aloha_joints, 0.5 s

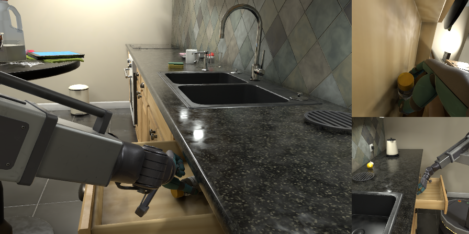R joints -76 62 101 81 -27 -163, 144 687 772, 37 72 -58, -90 44 -2, 67, tips 15 6 122, 23 88 123, 6 88 123, -8 31 77, -18 32 70. Torso joints 674. Camera 500 100 1165, -53 80 -30, 83 56 2
[-1.324, 1.087, 0.101, 1.419, -0.467, -2.850, 0.72, 0.015, 0.006, 0.122, 0.023, 0.088, 0.123, 0.006, 0.088, 0.123, -0.008, 0.031, 0.077, -0.018, 0.032, 0.070, 0.674]

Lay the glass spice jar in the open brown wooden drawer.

[-1.324, 1.191, 0.036, 1.085, -0.591, -2.458, 0.71, 0.015, 0.007, 0.122, 0.023, 0.088, 0.123, 0.006, 0.088, 0.123, -0.009, 0.032, 0.078, -0.018, 0.032, 0.071, 0.674]
